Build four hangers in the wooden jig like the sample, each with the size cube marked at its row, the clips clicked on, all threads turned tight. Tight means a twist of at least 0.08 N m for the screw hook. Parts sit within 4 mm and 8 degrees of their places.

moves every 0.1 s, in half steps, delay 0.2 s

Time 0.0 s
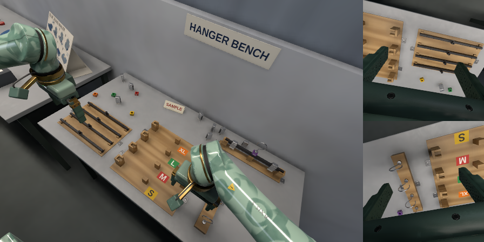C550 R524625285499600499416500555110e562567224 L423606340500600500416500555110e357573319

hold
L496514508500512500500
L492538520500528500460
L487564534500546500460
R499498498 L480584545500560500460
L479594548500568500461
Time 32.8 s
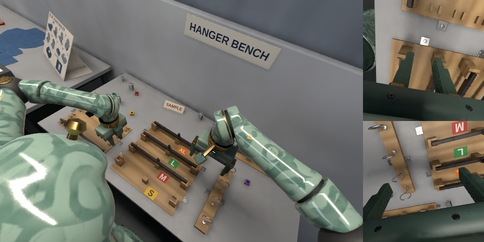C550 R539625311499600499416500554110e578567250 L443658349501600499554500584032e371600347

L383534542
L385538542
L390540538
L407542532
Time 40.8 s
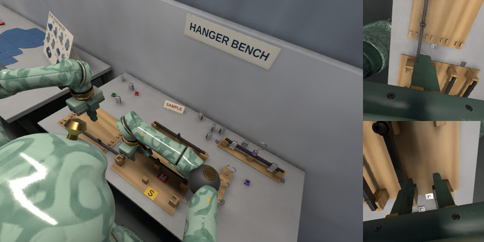C550 R473662333500600500450500413032e532612292 L429634356500600499554500584000e360594339

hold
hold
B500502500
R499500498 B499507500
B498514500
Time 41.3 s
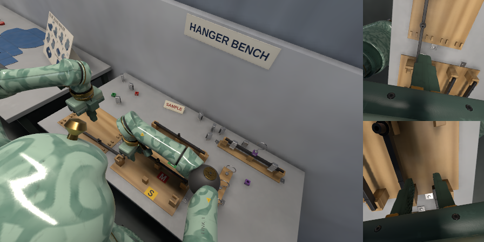C550 R473662333500600500450500413032e532611292 L429634356500600499554500584000e360594339

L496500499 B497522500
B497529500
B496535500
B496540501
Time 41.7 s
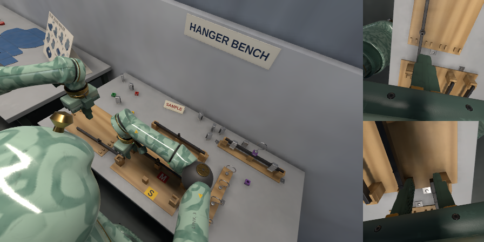C550 R465662337500600500450500413032e524612295 L421634359500600500554500584000e352594343

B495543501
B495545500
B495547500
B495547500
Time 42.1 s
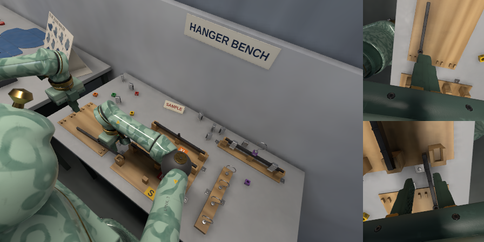C550 R448662345500600500451500413032e507612304 L404634368500600499554500584000e335594351

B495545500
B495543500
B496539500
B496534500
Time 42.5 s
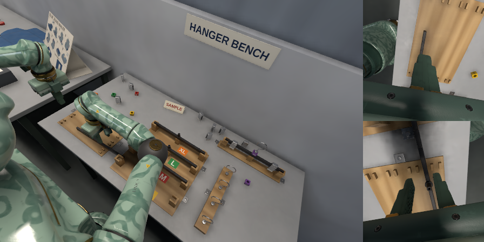C550 R430662354500600500451500413032e489612313 L386634376500600499554500584000e317594360

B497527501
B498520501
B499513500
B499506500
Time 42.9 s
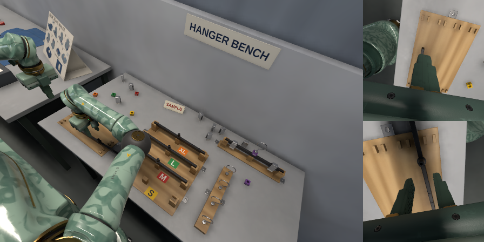C550 R419662359500600500451500413032e478612318 L375634382500600499554500584000e306594365

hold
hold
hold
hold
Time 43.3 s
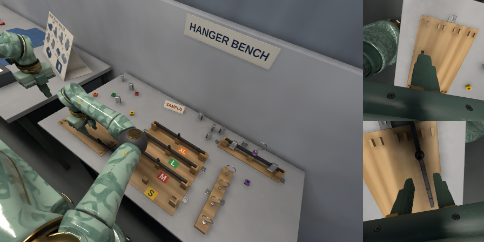C550 R418662360500600500451500413032e477612319 L374634382500600499554500584000e305594366

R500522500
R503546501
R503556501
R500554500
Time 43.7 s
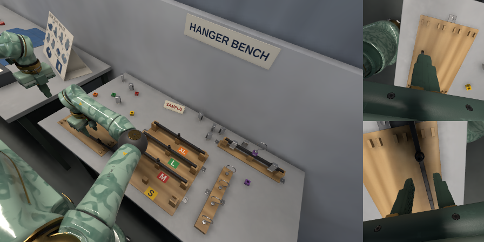C550 R418667360500600500451499413032e476615318 L374634382500600499554500584000e305594366

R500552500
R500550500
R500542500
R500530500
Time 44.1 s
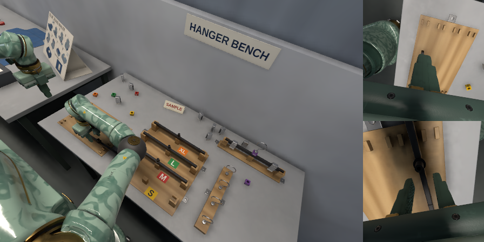C550 R418679360500600499451499413032e475621317 L374634382500600499554500584000e305594366

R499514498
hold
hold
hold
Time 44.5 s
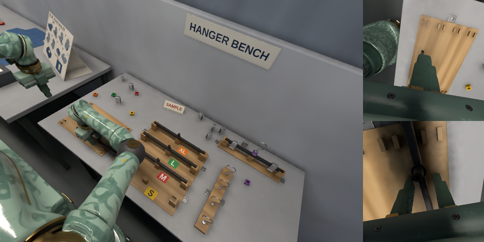C550 R418683360500600500451500413032e475624316 L374634382500600499554500584000e305594366

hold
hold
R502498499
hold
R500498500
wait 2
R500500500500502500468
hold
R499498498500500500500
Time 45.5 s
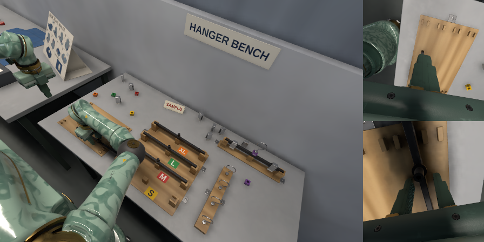C550 R418683360500600500450500413032e475624316 L374634382500600499554500584000e305594366

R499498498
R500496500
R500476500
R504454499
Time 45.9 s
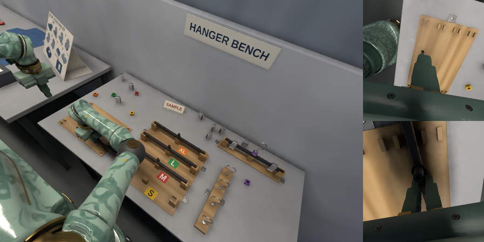C550 R418683360500600500450500413009e475624316 L374634382500600499554500584000e305594366

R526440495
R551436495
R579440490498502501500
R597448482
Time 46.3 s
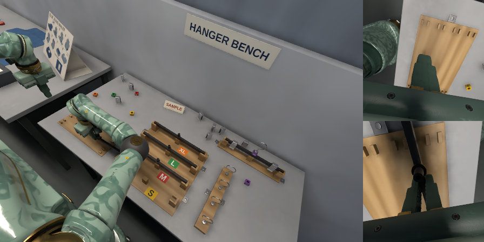C550 R423671360500600500450500413009e481617317 L373634382500600499554500584000e305594366

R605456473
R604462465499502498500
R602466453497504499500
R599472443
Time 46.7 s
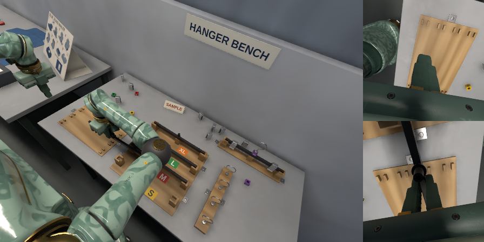C550 R445661355499600500449500414009e501611309 L374634382500600499554500584000e305594366

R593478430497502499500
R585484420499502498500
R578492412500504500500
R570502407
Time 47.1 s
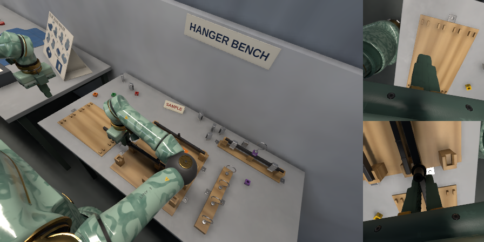C550 R465656340500600500448500415009e519608294 L374634382500600499554500584000e305594366

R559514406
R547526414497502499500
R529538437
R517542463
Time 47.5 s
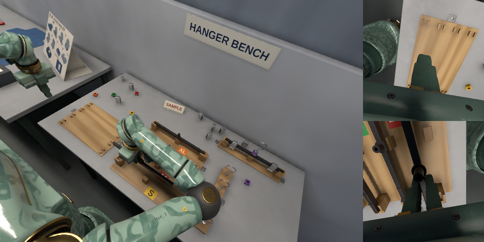C550 R478659321500600500446500416009e531609273 L374634382500600499554500584000e305594366

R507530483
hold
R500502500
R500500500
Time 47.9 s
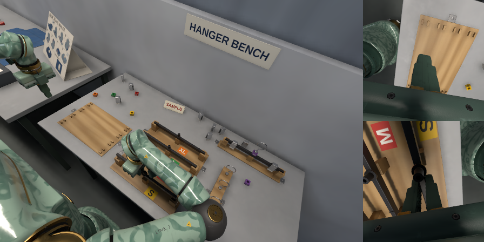C550 R480665316500600499446499416009e533613268 L374634382500600499554500584000e305594366

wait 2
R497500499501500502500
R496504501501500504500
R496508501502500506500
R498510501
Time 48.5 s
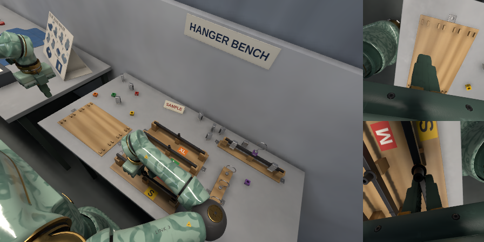C550 R479665316499600500446499416009e533613268 L374634382500600499554500584000e305594366

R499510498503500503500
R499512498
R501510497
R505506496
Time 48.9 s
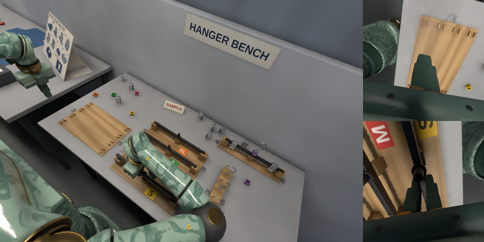C550 R479668316496600501446499416009e533616266 L374634382500600499554500584000e305594366

R505504496
R501508497499500496500
R499510498496500495500
R500510500497500497500
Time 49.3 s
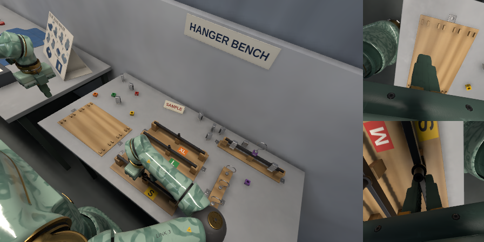C550 R480669316496600502446499416009e533616265 L374634382500600499554500584000e305594366

R498510501497500497500
hold
hold
hold
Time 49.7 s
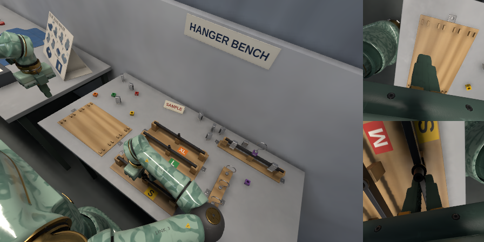C550 R480672316499600499446499416009e532616267 L374634382500600499554500584000e305594366

R500500500
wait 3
R499500498500500500519
hold
hold
R500498500
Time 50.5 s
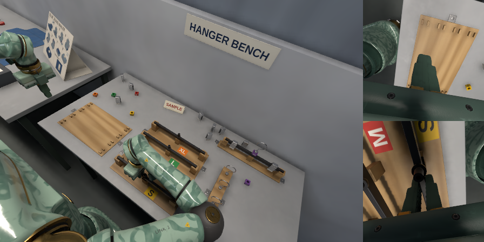C550 R480672316499600499446499416028e532617267 L374634382500600499554500584000e305594366

R500492500 L506502506500498500500
R500470500 L527508524500492500500
R504446501 L553514545500484500540
R516426503500504500500 L573520564500478500540
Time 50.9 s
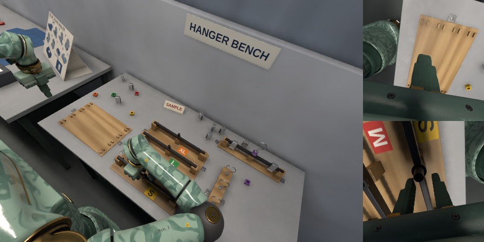C550 R479670316499600499446498416028e532615267 L375635384500600499553500585000e307594368

R533414510500510500514 L585526575502474499533
R561414517499518498500 L588530580502472499500
R582422525499522498500 L590532579502472499500
R599434530500526500500 L590534579502472499500
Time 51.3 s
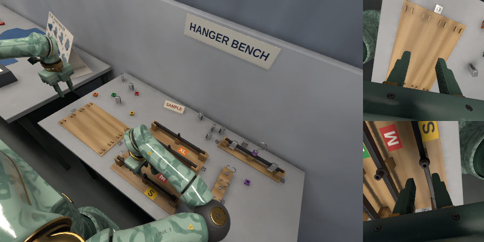C550 R485654318499600499441499419041e535605265 L391640398500600499538501593043e325595379

R606446532500530500500 L588536578502472499500
R610456532500530500500 L588540578504474499500
R612464532499530498500 L585544575504474499500
R610472532499530498500 L579550570504476499500
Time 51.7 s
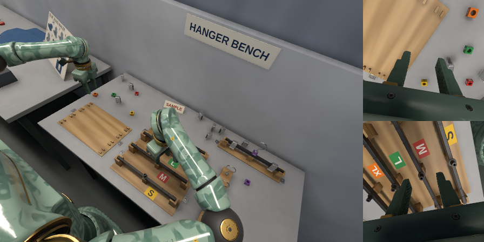C550 R506640324499600499426498433042e536597260 L410647415499600499518502598043e348598386

R601478529501528497500 L567554562504478499500
R580486524501522497500 L546554541502484499500
R556490517501516497500 L527544523502492499500
R529494509 L510522511
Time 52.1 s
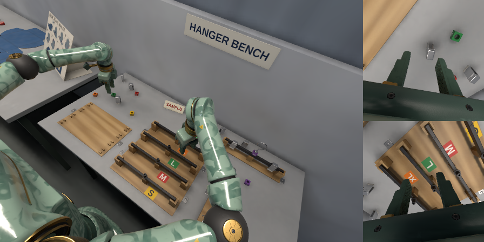C550 R529635331498600499414498450042e536593261 L426659429499600499501501600043e370604385

L501506504
R497502499499500498500
hold
L500506500
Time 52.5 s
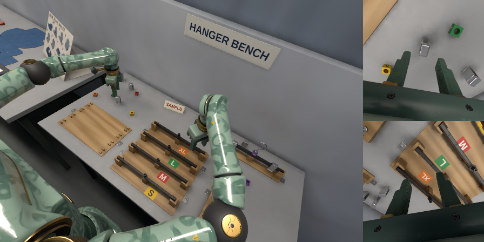C550 R534634333499600499411499454042e535592262 L428663431499600500499500600043e373605385

L500526500
L500546500501500497500
R500498500 L498554501
L498552501
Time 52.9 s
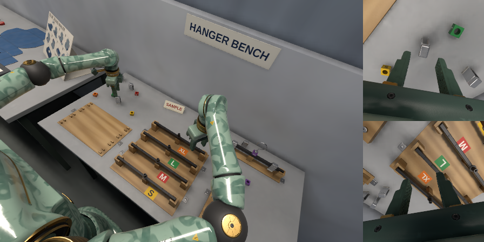C550 R534634332499600499411499454042e535593262 L428667431500600500499500600043e373608384

L500542500
L499528498
L499512498
hold
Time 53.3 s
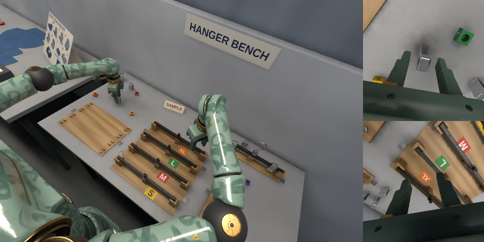C550 R534634333499600499411499454042e535592263 L428678431501600500499500600043e374613383

hold
L500498500500500500460
L500498500500500500460
L499498498500500500460
L499500498500500500491
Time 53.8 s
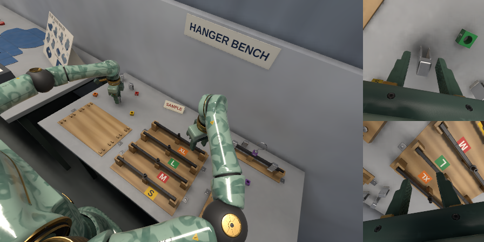C550 R534634333499600499411499454042e535592263 L428679431501600500499500600028e374613383

L500498500500500500491
L500486500500500500491
L499466498e494476506
L508452474500502500500
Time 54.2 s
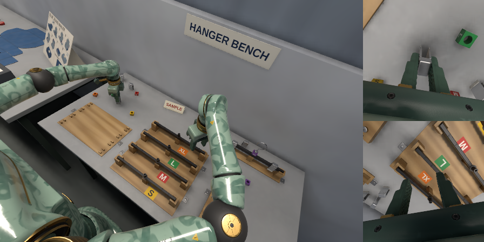C550 R534634333499600499411499454042e535592263 L428678431500600500499500600017e374613383

L520448440500508500500
L527454413500514500500
L535462393498518501500
L538468381498518501500
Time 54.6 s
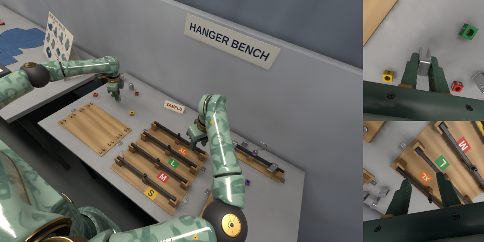C550 R534634333499600499411499454042e535592263 L431669423501600501503499600017e368607385

L539472379498520501500
L539476379498520501500
L540478376498520501500
L543480378498520501500
